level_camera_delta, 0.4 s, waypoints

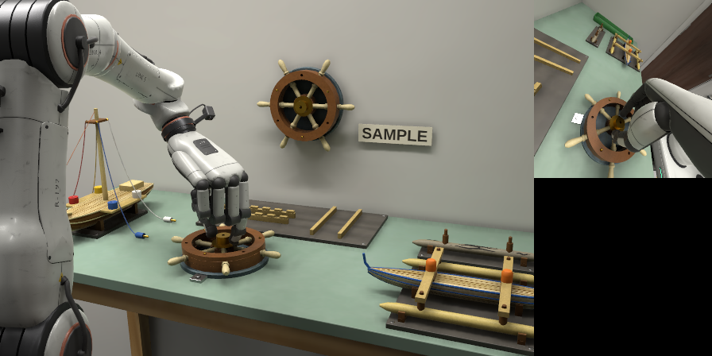R -95 379 990, -1 100 0, 76 0 -65, 20, tips 22 37 177, 21 96 178, 9 61 104, -14 57 91, -30 56 84. Base. Camera 436, -1 27 96, 100 3 0

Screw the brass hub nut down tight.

R500500500500410500499t500500500i500499499m500501502r500500501l500500500 B500500500
